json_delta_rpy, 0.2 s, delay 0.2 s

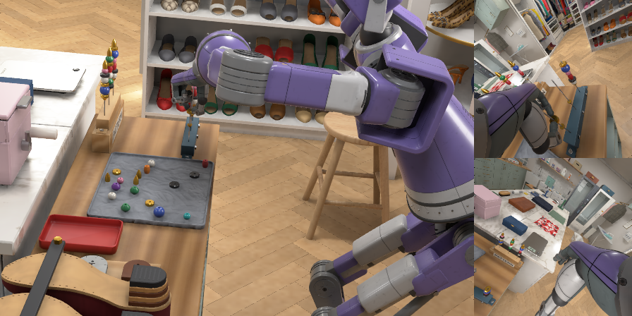R 517 -324 421, 0 0 -100, 100 0 0, 96, tips 15 -12 123, 21 106 124, 4 106 125, -13 107 122. L 506 -74 105, 2 -2 -100, -73 68 -3, 6, tips 18 -32 107, 18 -60 108, 7 -44 65, -10 -42 57. Base. Camera 343 1640 879, 2 -89 -46, -99 -7 9

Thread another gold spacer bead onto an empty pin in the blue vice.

{"left": {"position": {"x": 0.0, "y": 0.0, "z": -0.8}, "grip": 0.00}}
